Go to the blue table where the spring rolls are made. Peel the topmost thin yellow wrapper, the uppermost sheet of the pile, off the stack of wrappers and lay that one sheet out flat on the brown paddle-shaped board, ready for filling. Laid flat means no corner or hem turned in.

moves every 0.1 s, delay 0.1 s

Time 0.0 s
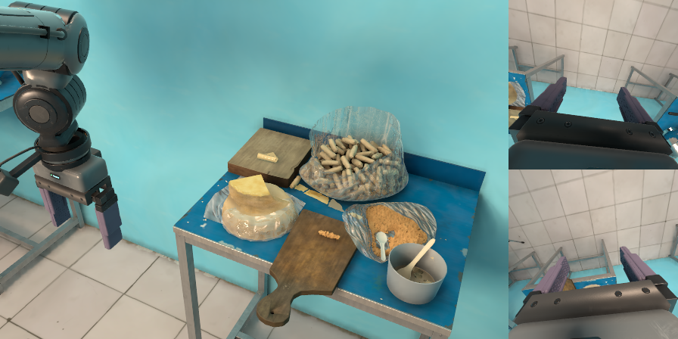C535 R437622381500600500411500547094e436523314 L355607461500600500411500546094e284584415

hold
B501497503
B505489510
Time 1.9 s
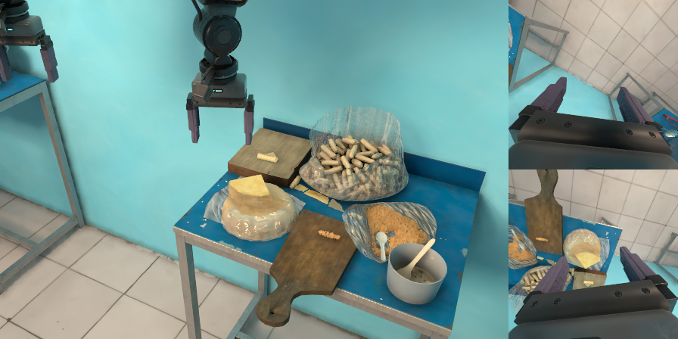C535 R483622447500600500400500508094e509523385 L376607488500600500400500507094e329584417

hold
hold
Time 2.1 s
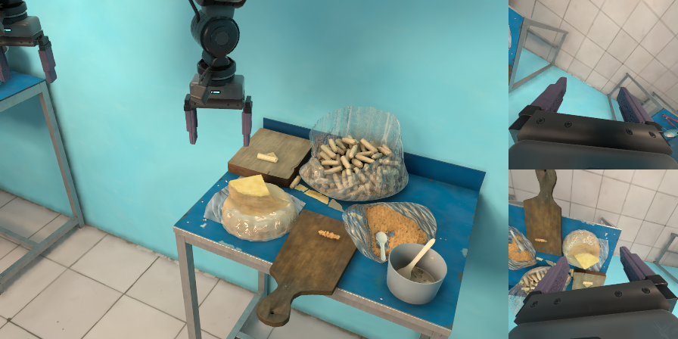C535 R483622447500600500400500508094e509523385 L376607488500600500400500507094e329584417

hold
hold
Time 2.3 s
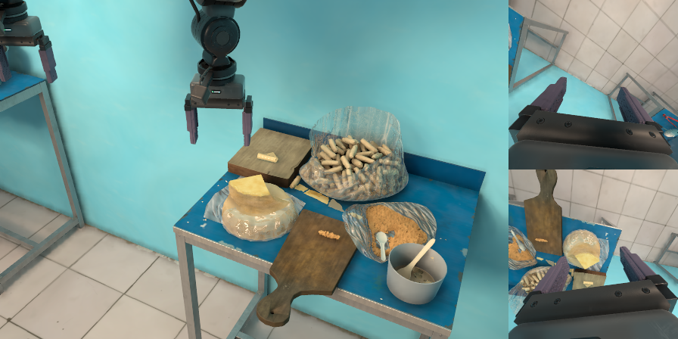C535 R483622447500600500400500508094e509523385 L376607488500600500400500508094e329584417

R505506508500503500460
R512512517500507500460
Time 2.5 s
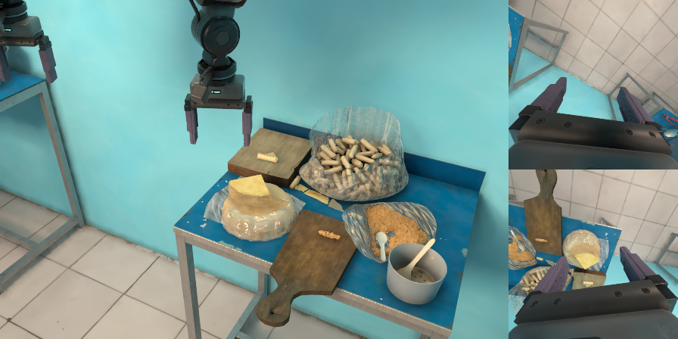C535 R484623448500600500400500510094e508524386 L376608488500600500400500508094e329584417

R516519524500509500460
R518524528500511500460
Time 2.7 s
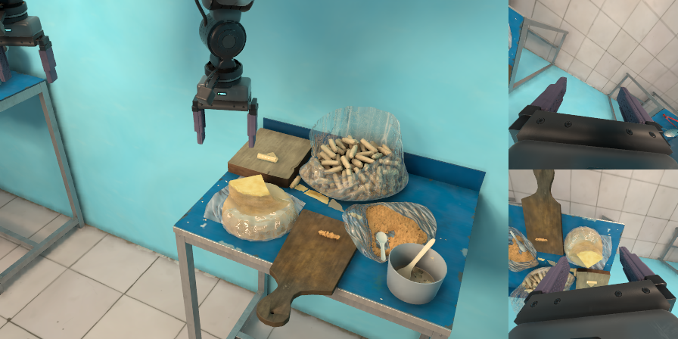C535 R488627453500600500401500516077e507526390 L376607488500600500400500507094e329584417

R518527529500512500460
R518529528501512500470
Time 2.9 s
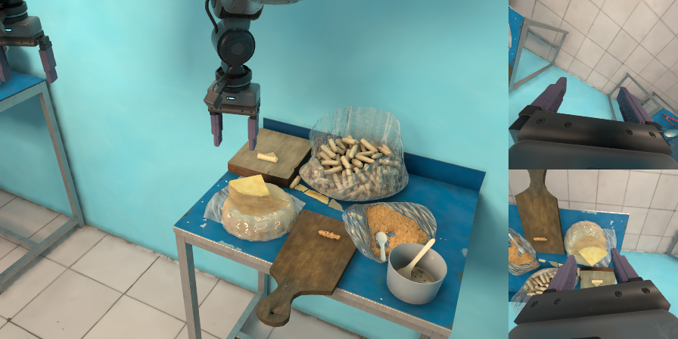C535 R492633460500600499403500526054e504529397 L376607488500600500400500507094e329584417

R517532525501512500500
R515533522500512500500
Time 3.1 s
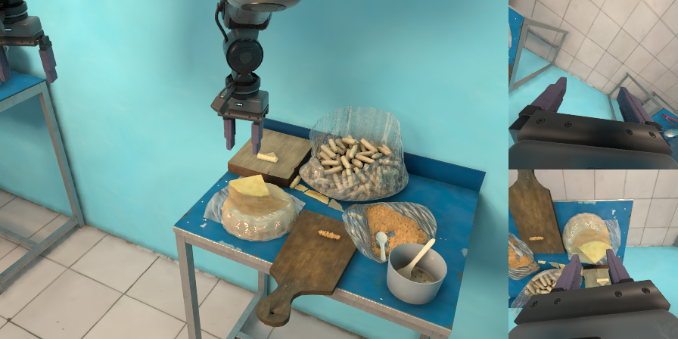C535 R496640466499600500406499534033e501534402 L376607488500600500400500507094e329584417

R511528517500510499500
R507521511501507499500
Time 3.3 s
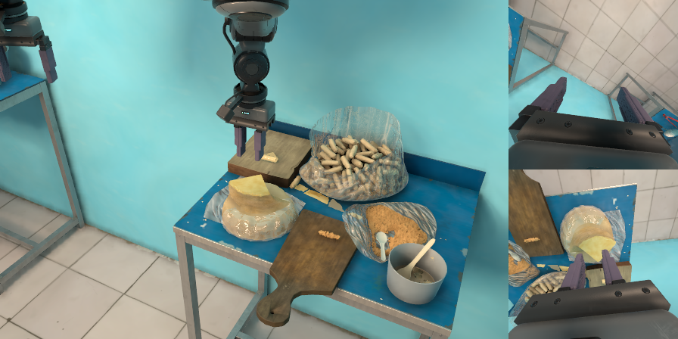C535 R498647470500600500409500542033e497538407 L376607488500600500400500507094e329584417

R504512505501504500500
hold
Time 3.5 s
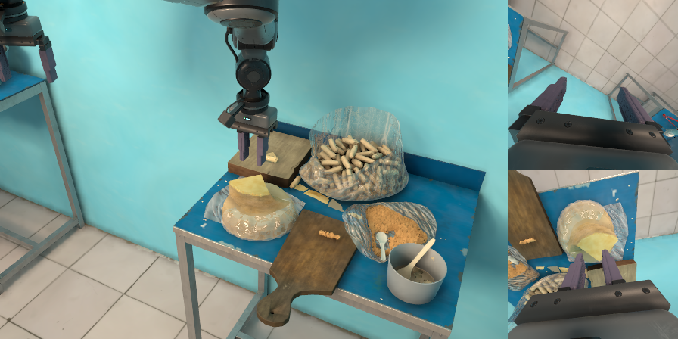C535 R499650471500600500411500545033e495540409 L376607488500600500400500507094e329584417

hold
hold
R500514501
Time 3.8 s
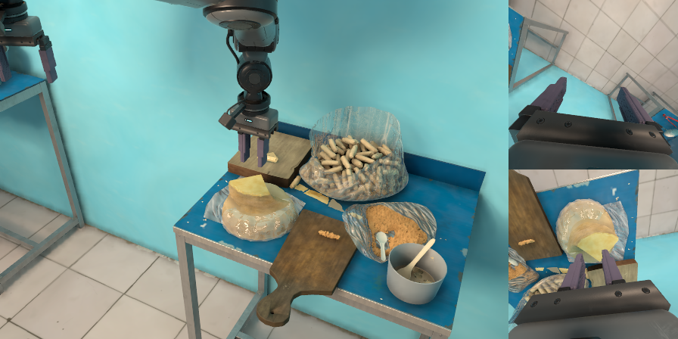C535 R499650471500600500411499545033e495540409 L376607488500600500400500507094e329584417

R499529502
R497536502500501500500
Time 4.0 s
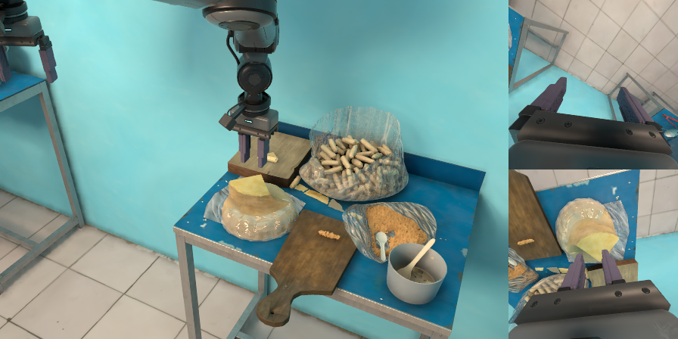C535 R499654471500600500411499545033e492544411 L376607488500600500400500508094e329584417

R498534502e480519515
R500525501500501499500
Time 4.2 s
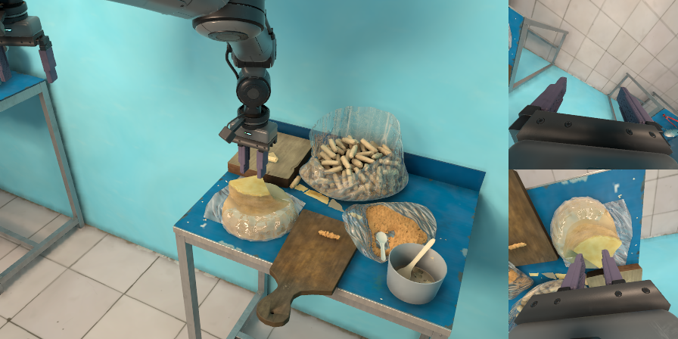C535 R498662472499600500411499546033e487548415 L376607488500600500400500507094e329584417

R501514501
R501507499
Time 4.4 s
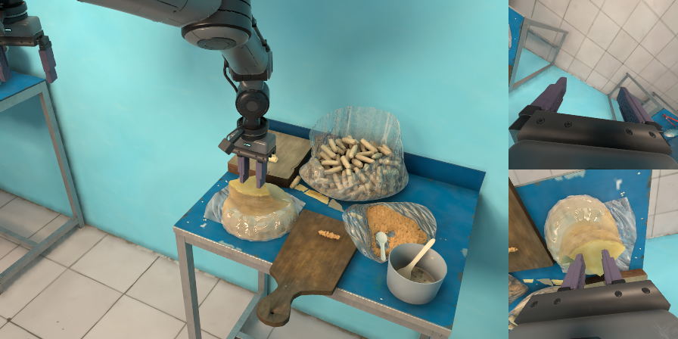C535 R498667472500600500411500546033e485550416 L376607488500600500400500507094e329584417

R500502500
hold
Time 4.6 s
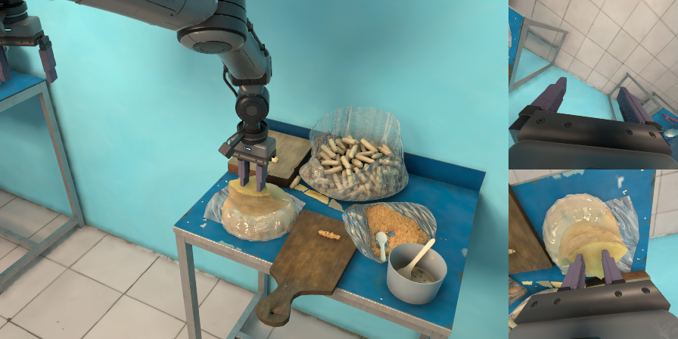C535 R499668472500600500411500546033e484551416 L376607488500600500400500507094e329584417

hold
R500503500
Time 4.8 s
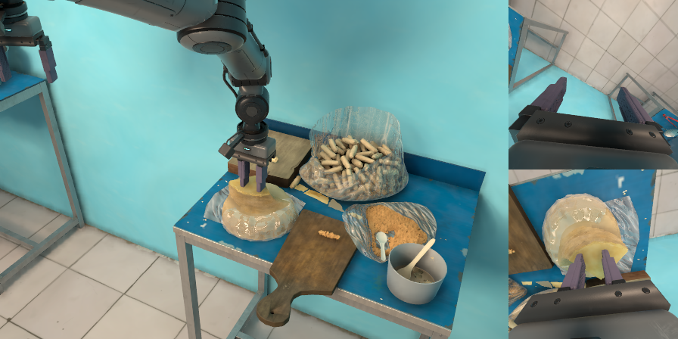C535 R498668472500600500411500546033e484551416 L376607488500600500400500507094e329584417

R500506500
hold
